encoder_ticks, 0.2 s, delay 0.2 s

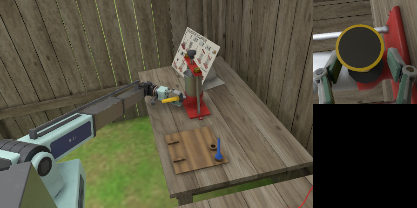R joints 30 70 239 239 -82 -102 24, 659 -605 72, -69 -72 -6, 8 0 -100, 68. Torso joints 656. Base. Camera -569 -367 936, 82 -7 -57, -17 -98 -13
2388,2850,239,239,1115,887,2322,68,656,0,0,2048

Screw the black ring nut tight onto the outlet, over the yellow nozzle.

2399,2896,216,216,1312,1026,2560,31,656,0,0,2048
